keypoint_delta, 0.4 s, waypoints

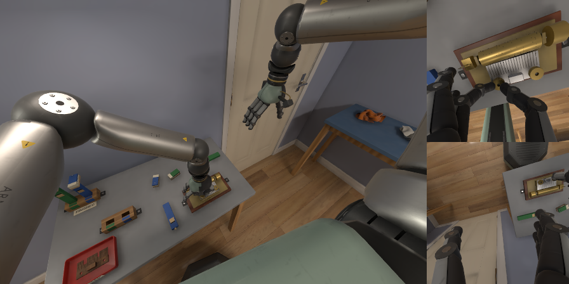R 205 343 467, 0 100 0, -94 0 -34, 126, tips 0 -75 145, 23 74 147, 0 74 147, -23 74 147. L -52 627 287, -1 100 0, 99 1 12, 7, tips 0 13 142, 23 -80 145, 0 -12 145, -23 -79 145. Base. Camera 694, 0 71 70, 100 0 0

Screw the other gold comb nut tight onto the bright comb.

R500500500 L502504499490500483515500517t500493497i500500500m500514494r500500500 B500500500
